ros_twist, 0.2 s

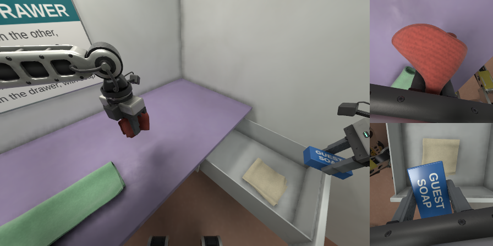R 302 -394 937, 11 18 -98, 85 -53 0, 51. L 405 167 957, 0 0 -100, -42 -91 0, 16. Base. Head 0 43. Camera 123 0 1249, 73 0 -68, 0 -100 0

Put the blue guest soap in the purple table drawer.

right_twist: {linear: {x: 0.000, y: 0.000, z: 0.000}, angular: {x: 0.00, y: 0.00, z: 0.00}}
right_gripper: {position: 0.041}
left_twist: {linear: {x: 0.000, y: 0.000, z: 0.000}, angular: {x: 0.00, y: 0.00, z: 0.00}}
left_gripper: {position: 0.008}
cmd_vel: {linear: {x: 0.000, y: 0.000}, angular: {z: -0.10}}
head: {pan: 0.00, tilt: 0.00}
